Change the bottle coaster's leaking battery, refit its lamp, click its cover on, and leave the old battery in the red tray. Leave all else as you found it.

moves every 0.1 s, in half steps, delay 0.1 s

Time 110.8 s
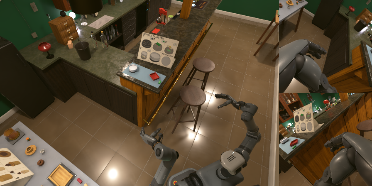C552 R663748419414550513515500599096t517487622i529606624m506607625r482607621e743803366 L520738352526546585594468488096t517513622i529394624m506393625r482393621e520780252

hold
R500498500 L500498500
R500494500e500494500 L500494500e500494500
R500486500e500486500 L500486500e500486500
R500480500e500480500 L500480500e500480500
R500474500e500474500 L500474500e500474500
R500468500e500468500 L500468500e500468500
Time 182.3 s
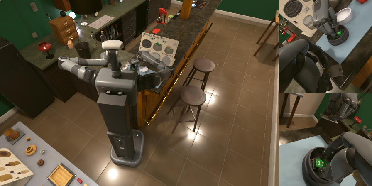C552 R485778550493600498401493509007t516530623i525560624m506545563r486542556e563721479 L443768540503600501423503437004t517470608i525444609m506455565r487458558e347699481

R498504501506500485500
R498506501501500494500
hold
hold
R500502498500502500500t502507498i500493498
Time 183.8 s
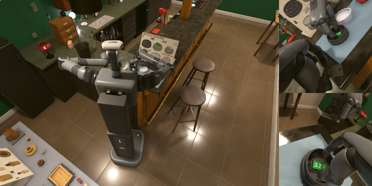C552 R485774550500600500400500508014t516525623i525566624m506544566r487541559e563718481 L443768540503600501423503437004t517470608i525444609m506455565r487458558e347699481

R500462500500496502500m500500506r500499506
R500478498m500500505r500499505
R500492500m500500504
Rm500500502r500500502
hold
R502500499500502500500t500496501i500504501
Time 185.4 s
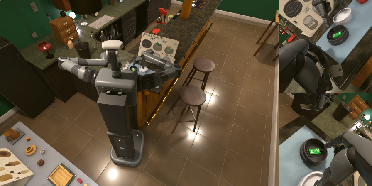C552 R502766548499600500417499556068t517489622i529604624m506544575r487540567e579710465 L444768540503600501423503437004t517470608i525444609m506455565r487458558e348700482

R540498497500536498500 L577502521495504503500
R539496499500536500500 L596504528493504504500
R540498497498534500500 L604504529493504504500
R540496497498534500500e514488475 L603504527495504503500
R538496495500534500500e515488473 L601504525495506503500
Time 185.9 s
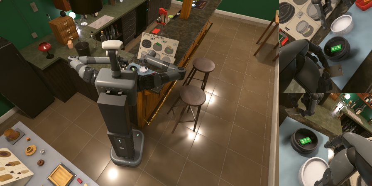C552 R512765547500600500440500580069t517489622i529604624m506544575r487540567e583708457 L467769547500600495420497440004t517470608i525444609m506455565r487458558e367710501

R534496494500532500500 L595504523495506503500
R521498497500520498500 L572514517
L543526510500500502500
L517520506500500500500
R496498499500500500500
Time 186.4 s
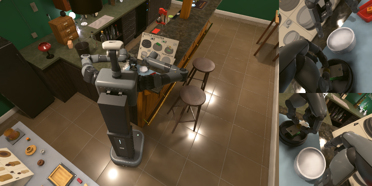C552 R519764546500600500456500590069t517489622i529604624m506544575r487540567e585707454 L486772551497600492419493442004t517470608i525444609m506455565r487458558e382714509

R496498499
hold
hold
hold
R502500500
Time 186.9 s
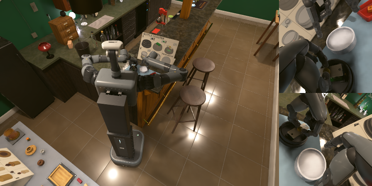C552 R518764546500600500456500590069t517489622i529604624m506544575r487540567e585707454 L486773551498600492418494442004t517470608i525444609m506455565r487458558e383715509

hold
R500500498 L498500500
hold
hold
hold
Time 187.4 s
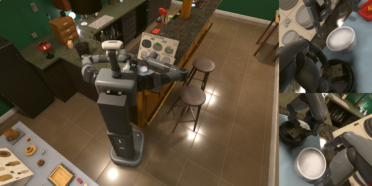C552 R518764546500600500456500590069t517489622i529604624m506544575r487540567e585707454 L486773551498600492418494442004t517470608i525444609m506455565r487458558e383715509

L494502492497504485500
L489506487496508474500
L488508489497508479500
L493508494498504489500
R500500500 L498510500
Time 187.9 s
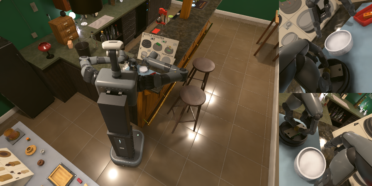C552 R518764546500600500456500590069t517489622i529604624m506544575r487540567e585707454 L485774549511599490416504446004t517470608i525444609m506455565r487458558e377718505

L502512500
L504512501
L500510500
L498510500
L498510500
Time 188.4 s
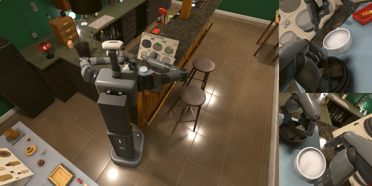C552 R519764546500600500456500590069t517489622i529604624m506544575r487540567e585707454 L485777549511599490416504446004t517470608i525444609m506455565r487458558e377719505

hold
hold
hold
Rm500500504
Rt500499500i500501499m500505522
